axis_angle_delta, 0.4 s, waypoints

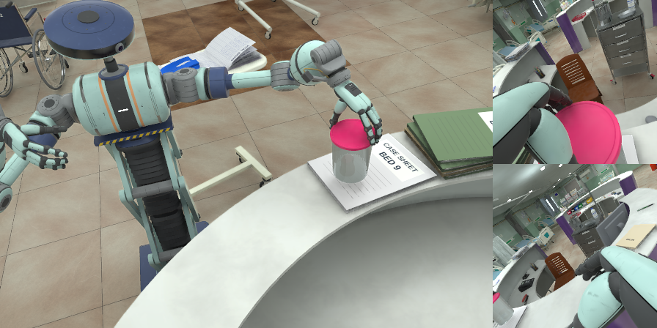R 469 -102 1422, -11 90 -41, 99 10 -4, 96, tips 15 -12 123, 21 106 124, 4 106 125, -13 107 122. L 544 632 1304, 10 -7 -99, -83 -55 -5, 96, tips 17 13 122, 23 -115 120, 2 -114 123, -13 -109 121. Camera 1394 244 2011, -76 8 -65, 21 97 -12

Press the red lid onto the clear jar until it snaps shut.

right position: 0.0 0.0 0.0
left position: -4.3 7.6 -2.3; rotation: -0.05 -0.60 -0.80 1.4; gripper: 4.9; thumb: -0.3 -3.9 0.2; index: -0.2 2.6 0.8; middle: 0.3 2.2 0.3; ring: 0.1 1.0 0.3
